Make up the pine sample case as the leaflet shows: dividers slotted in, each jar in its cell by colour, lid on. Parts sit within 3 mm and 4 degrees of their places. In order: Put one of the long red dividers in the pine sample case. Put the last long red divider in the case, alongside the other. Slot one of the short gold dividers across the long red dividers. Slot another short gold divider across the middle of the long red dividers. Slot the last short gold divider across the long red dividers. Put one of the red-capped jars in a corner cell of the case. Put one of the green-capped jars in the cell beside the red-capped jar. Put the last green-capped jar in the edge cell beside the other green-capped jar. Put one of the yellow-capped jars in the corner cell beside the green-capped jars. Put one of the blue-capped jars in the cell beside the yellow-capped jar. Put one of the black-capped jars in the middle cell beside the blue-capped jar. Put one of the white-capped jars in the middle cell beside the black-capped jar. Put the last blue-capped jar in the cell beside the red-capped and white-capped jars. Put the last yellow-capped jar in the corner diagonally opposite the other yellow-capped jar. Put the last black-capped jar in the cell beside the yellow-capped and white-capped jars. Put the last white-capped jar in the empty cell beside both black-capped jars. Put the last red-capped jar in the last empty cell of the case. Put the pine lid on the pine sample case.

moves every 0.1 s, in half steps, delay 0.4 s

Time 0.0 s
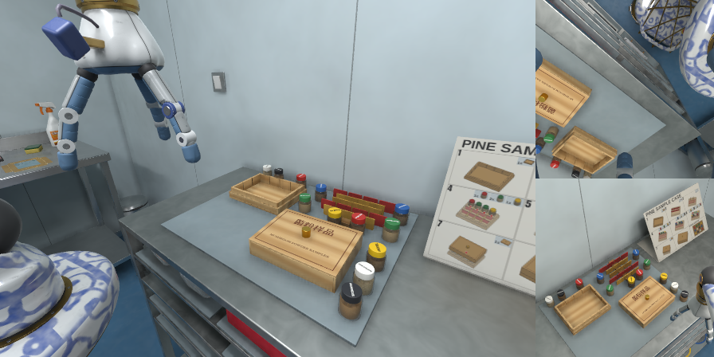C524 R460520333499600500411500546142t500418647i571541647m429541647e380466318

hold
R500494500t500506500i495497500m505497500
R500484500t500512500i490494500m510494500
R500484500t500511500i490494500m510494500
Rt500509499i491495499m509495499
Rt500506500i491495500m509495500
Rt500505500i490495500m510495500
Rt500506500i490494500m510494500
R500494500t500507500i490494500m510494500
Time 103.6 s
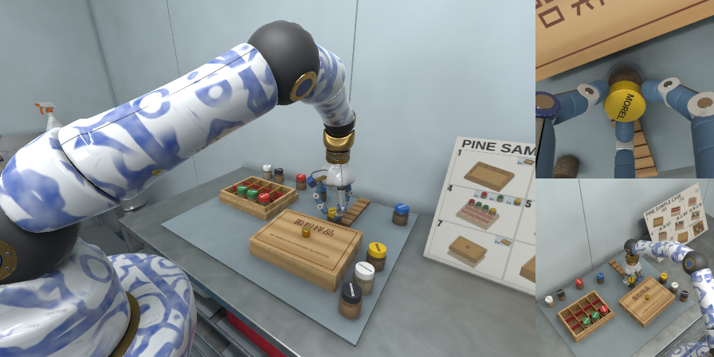C524 R544592405500600500494500600031t500477647i521512647m480512647e505497340

R484430509
R461432523t500510496i488494495m513492494
R435446541t500511495i487493494m514491493
R421468552i486493494
R414488555e474488532
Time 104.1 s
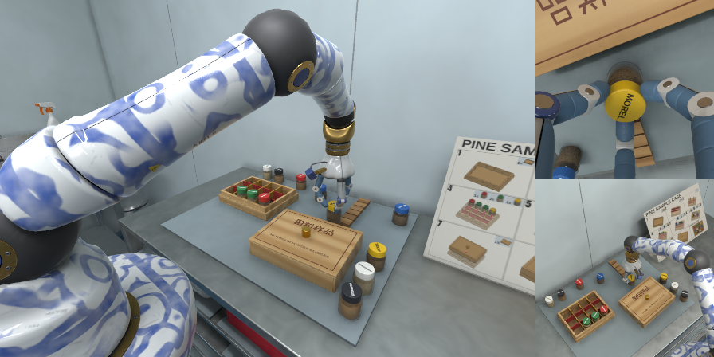C524 R543583406501600501495499600030t500477647i520512646m480512647e502491339

R414496555500500502500e475496534
R414498555e473498538
R412500555e472500539
R412500555500498500500
R414498555
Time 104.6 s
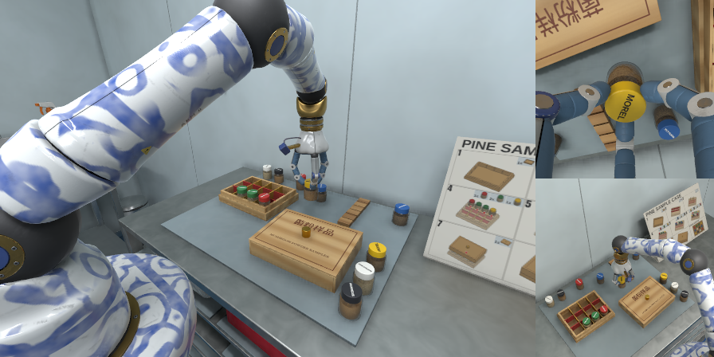C524 R524573418501600500495500600030t500478646i520512646m480512647e494485346

R414498555
R414500555
R414500555
R414498555
R412498555502498502500
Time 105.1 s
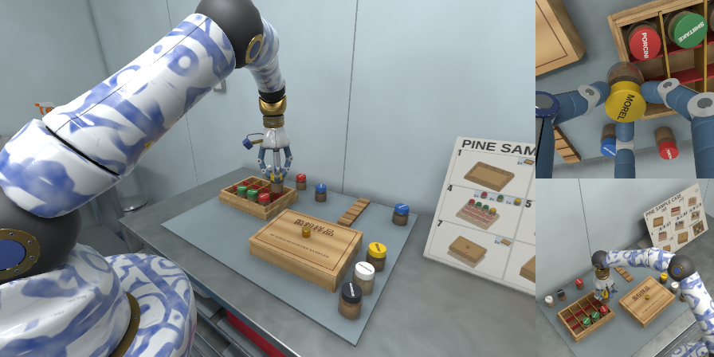C524 R500573433501600500494500600030t500478646i520512646m480512647e485485357

R417498551
R426500547e464528540
R447506533500500500500
R470512521
R488510510
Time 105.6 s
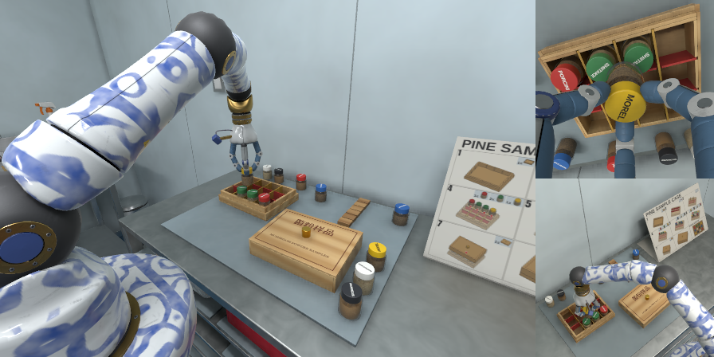C524 R477573448500600499493501600030t500478646i520512646m480512647e473490370

Ri487491493
hold
hold
R500514498502500500500
R500530498
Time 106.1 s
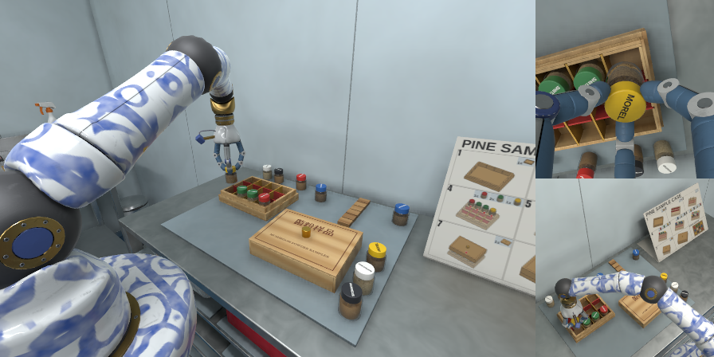C524 R467575454500600499493501600030t500478646i520512646m480512647e469495375

R500540498
R500544500
R502544500
R502542500
R500532500
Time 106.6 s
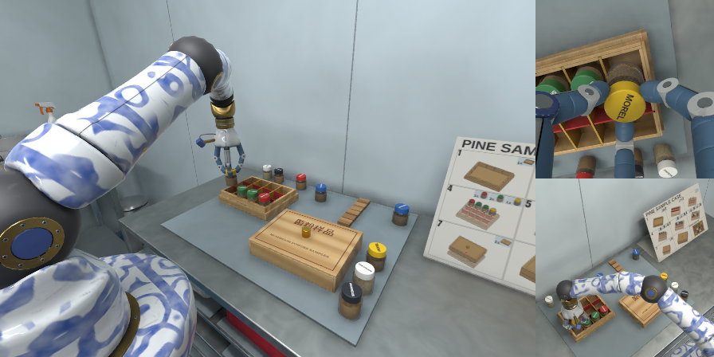C524 R467580454500600500493500600030t500477646i520512646m480511647e470496375

R500520500
R500510500
hold
hold
R500502500t500506498i493496497m507495497
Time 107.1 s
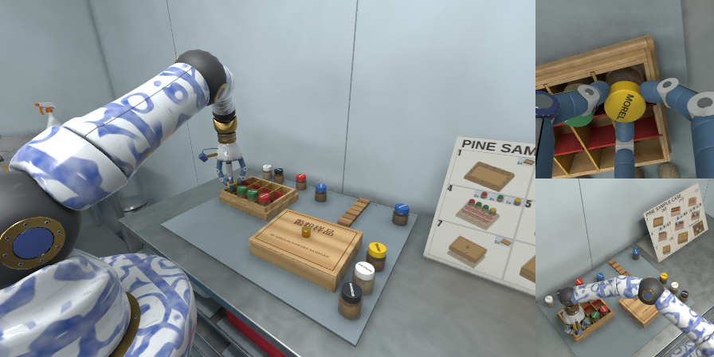C524 R467591454500600500493500600030t500477646i520512646m480511647e470501377

Rt500501500i499500500m501500500
Rt500499500i501500500m499501500
Rt500498500i501501500m499501500
Rt500498500i502501500m498501500
Rt500497500i502501500m498501500
Rt500493500i506504500m493504500
Ri505503500
hold
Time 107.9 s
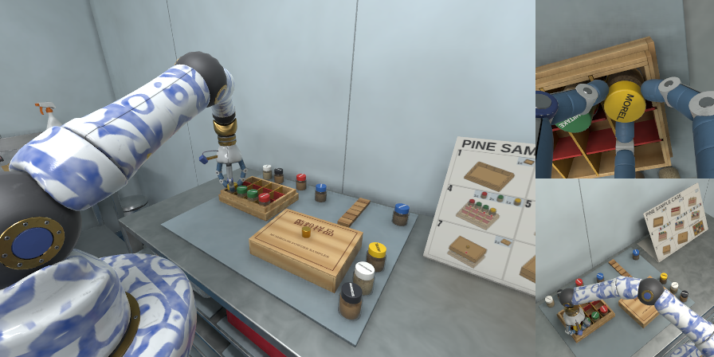C524 R467592454500600500493500600034t500475647i522513646m479513647e470501377

hold
R500490500
R500472500
R517460497502498498500
R544458492505494497500
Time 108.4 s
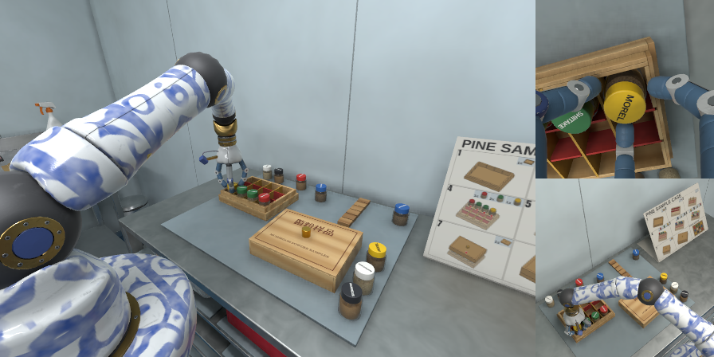C524 R467592454500600500493500600048t500468647i527516647m472516647e470501377

R571466489505492495500
R592484489505492495500
R602496489505492495500e543508480
R604500489505492493500e543512480
R604500487505492493500
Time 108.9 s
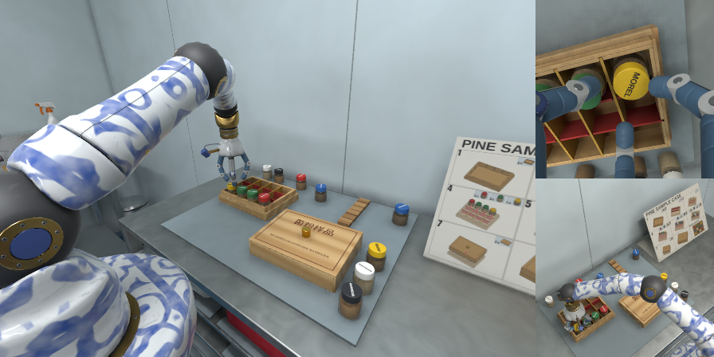C524 R473583453501600502490498599049t500468647i528516647m472517647e473496373

R604500487505492493500
R604500489505492493500
R604498489506492491500
R602498487506492491500
R602498487505490493500
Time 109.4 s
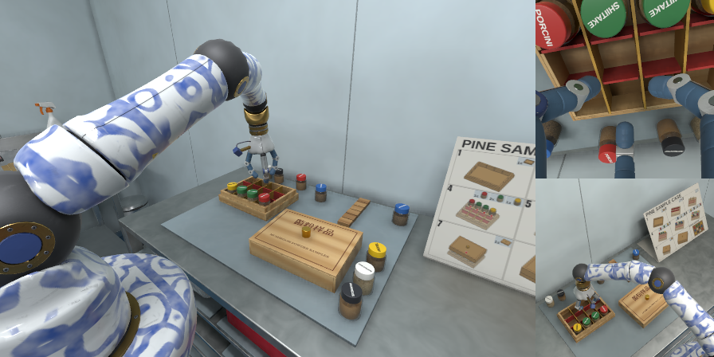C524 R501582450506600508482493598049t500468647i528516647m471517647e484499367

R600502488505492493500
R594508489505494493500
R573516491503494493500
R541524498503496494500
R516522501503498496500
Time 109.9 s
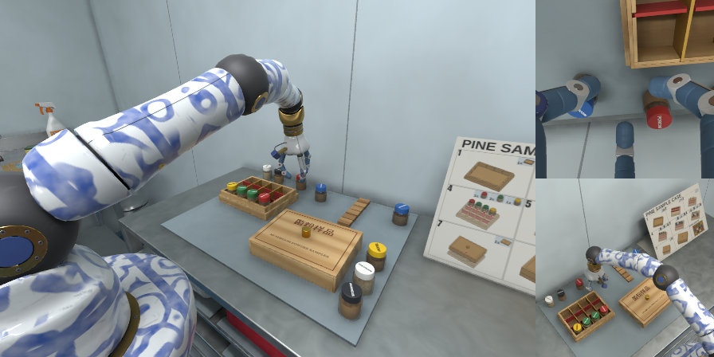C524 R529582448511598514473490596049t500468647i528516647m471517647e491507365

R504512501
hold
hold
hold
hold
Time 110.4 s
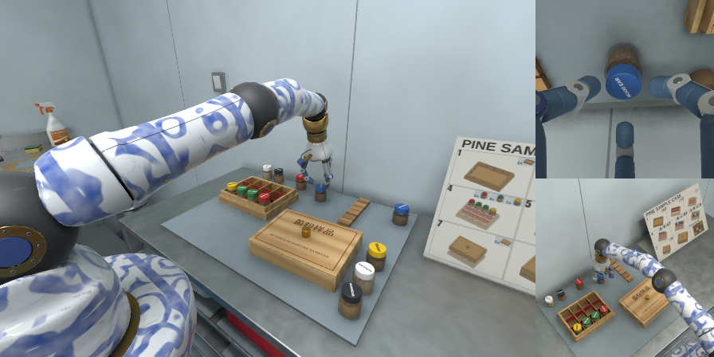C524 R543587446515598517468489594049t500468647i528516647m471517647e493514366

R498512498
R498524498
R500528498
R500524498
R500514500
hold
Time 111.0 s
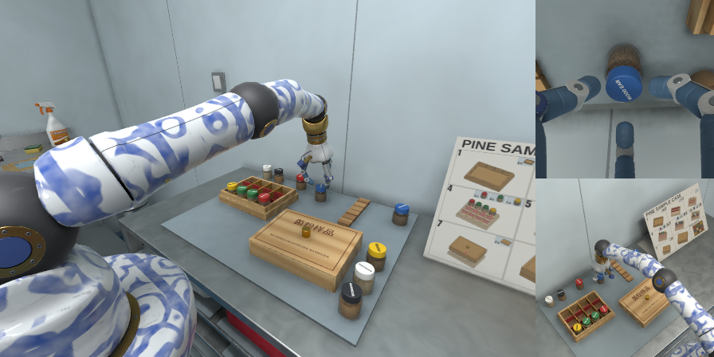C524 R543589446515597517468489594049t500468647i528516647m471517647e494514365

hold
hold
Rt500505500i496498500m505497500
hold
Rt500505500i496498500m505497500
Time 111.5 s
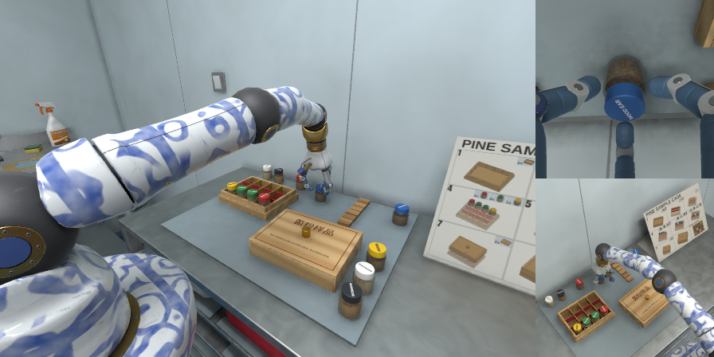C524 R543593446515597517469488594049t500468647i528516647m471517647e494516366

Rt500505500i496497500m505497500
Rt500505500i496497500m505497500
Rt500505500i496498500m505497500
Rt500500499i496498500m501499500
Rt500504498i495497498m506496497
Rt500509496i490494495m511493494
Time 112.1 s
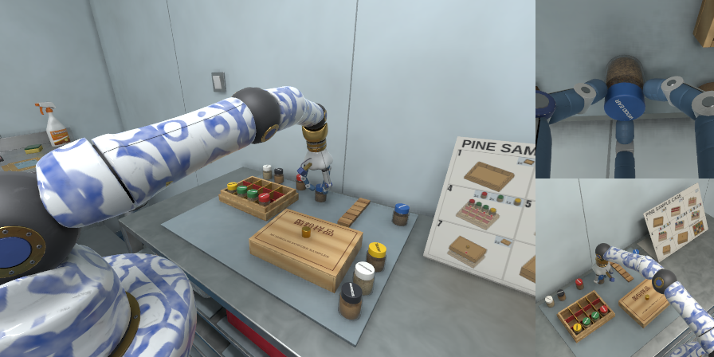C524 R543593446515597517469488594034t500475647i522513647m478513647e494516366

Rt500511496i489493494m513492493
R500490498t500509497i491495496m510495495
R500472498m510495496
R496452499
R487432502t500508497m509494496
R466426508t500509496i489495495m511493495e491454492
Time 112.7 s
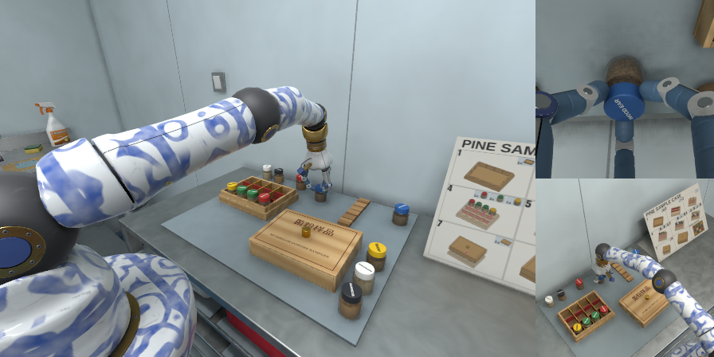C524 R543593446515597517468489594031t500476646i521511646m480511646e494515365

R438434517t500510496i488494494m512492494e485448493
R417456521498498500500t500511496i487493494m514491494
R404476524
R399492526
R399498526
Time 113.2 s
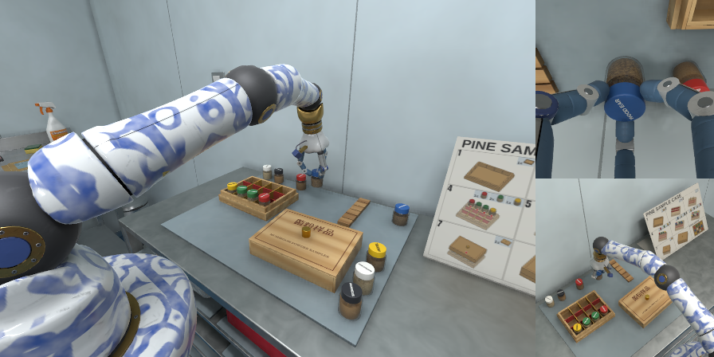C524 R535576448515597517469488594031t500477646i520512646m480512646e492504364

R397498525500498502500
R397498527
R399500526
R399500526e463494522
R401500526500498502500e463498522
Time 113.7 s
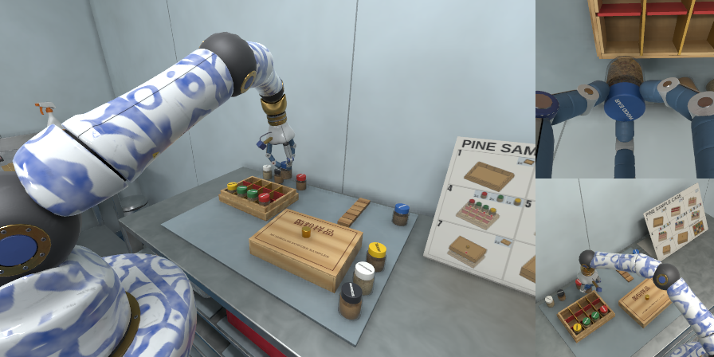C524 R508573455515597516467489594030t500477646i520511646m480511647e483494366

R408500523e461500523
R425504518e468502518
R453512513
R476514508
hold
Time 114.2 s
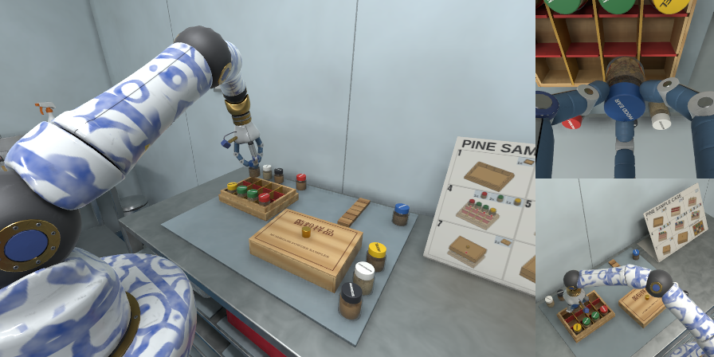C524 R481574462514598516467489594030t500477646i520511646m480511647e472492372

hold
hold
R500514500498498502500
R500530500493498503500
R502540500
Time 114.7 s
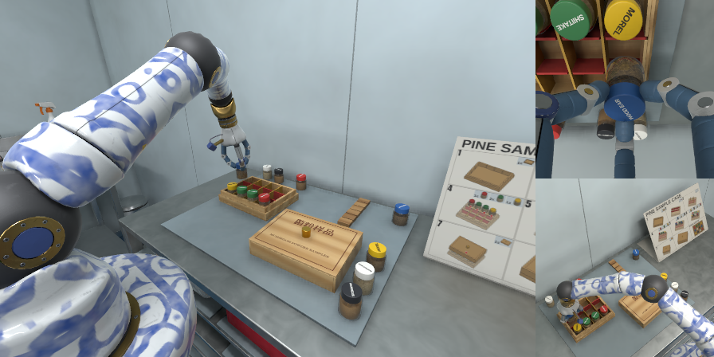C524 R474576464514598516467489594030t500477646i520511646m480511647e469493374

R502544500
R500542500
R500542500
R500532500
R500522498
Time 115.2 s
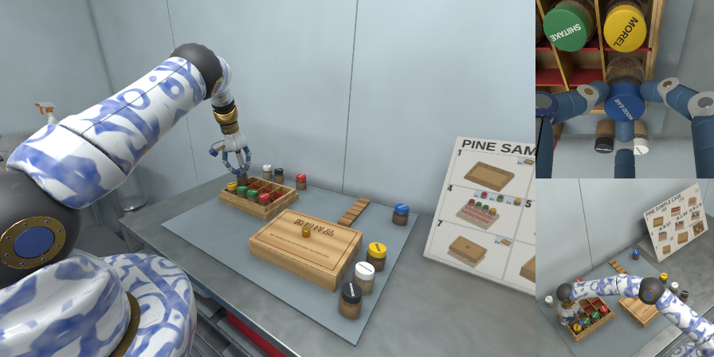C524 R475584463513598513466492594030t500477646i520511646m480511647e469499377

R500510500
hold
hold
Rt500506498i493496497m507496497
Rt500501500i499500500m501500500
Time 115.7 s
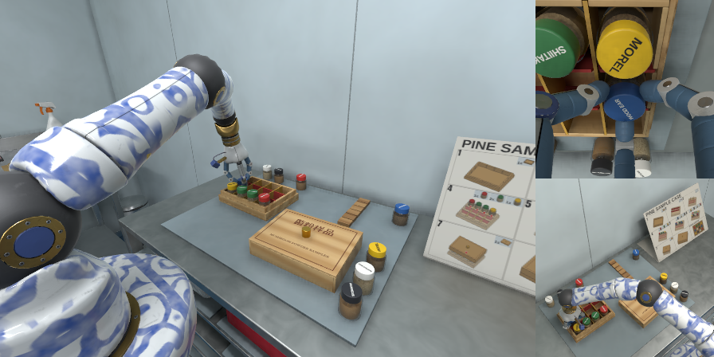C524 R475592463513598513466492594030t500477646i520511646m480511647e469502378

Rt500499500i501501500m499500500
R500502500t500498500i501501500m499501500
Rt500498500i502501500m498501500
Rt500497500i502501500m498501500
Rt500492500i506504500m493504500
Rt500491500i505503500m494503500
Rt500492500
Rt500494500
R500490500t500499500i502501501
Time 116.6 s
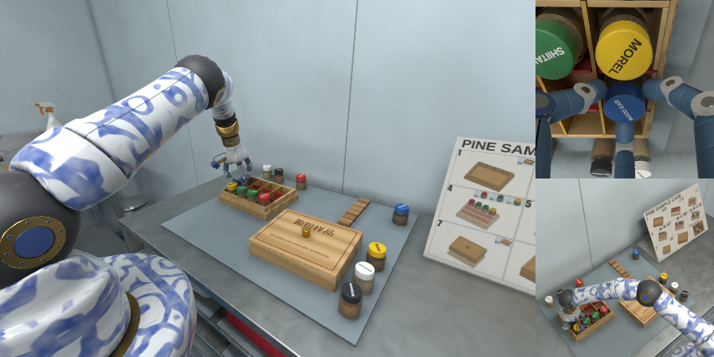C524 R475592463513598513466492594037t500473647i523513646m477513647e469502378

R500472498500502500500t500502500
R510458481500508500500t500503500i501501500
R521456453501516504500
R534466427501524506500e539436442
R544484409499528506500
